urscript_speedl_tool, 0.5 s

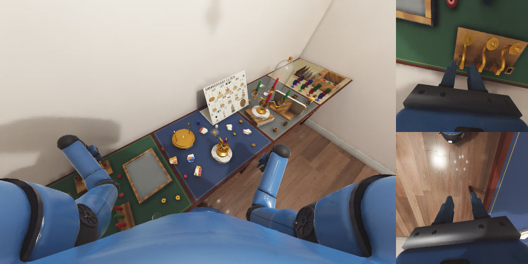R 402 797 295, 0 100 0, -76 0 65, 41. L -604 751 322, -2 100 2, -78 0 -62, 29. Base. Head -1 54. Camera 1622, 0 81 58, 100 0 0

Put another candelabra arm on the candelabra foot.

speedl(in_tool([0.000, 0.000, 0.000, 0.00, 0.00, 0.00]), a=5) # right
rq_move(143) # right
speedl(in_tool([0.002, 0.000, 0.057, -0.01, -0.01, 0.00]), a=5) # left
rq_move(175) # left
set_base([0.000, 0.000, 0.000])
set_head([0.00, 0.00])
